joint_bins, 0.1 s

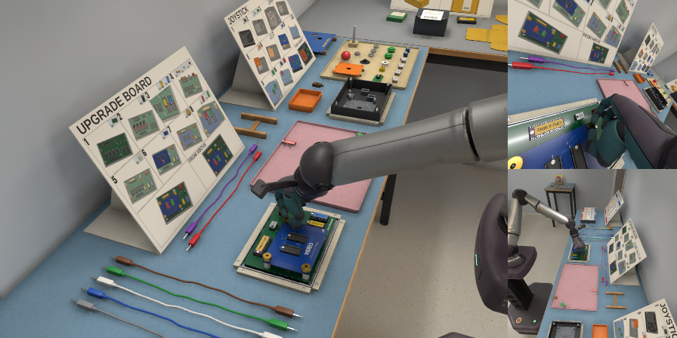R joints -74 44 -61 102 3 42 71, 519 140 31, -2 -1 -100, 66 -75 -1, 3, tips 16 34 106, 19 59 108, 6 45 63, -10 42 56, -22 42 51. Torso joints 596. Base. Camera 276 859 693, 33 -75 -57, -92 -39 -3

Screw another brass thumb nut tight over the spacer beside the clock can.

129 130 127 126 129 132 131 12 128 126 128 128 130 128 128 128 128 128 128 128 128 128 128 128 128 128 128
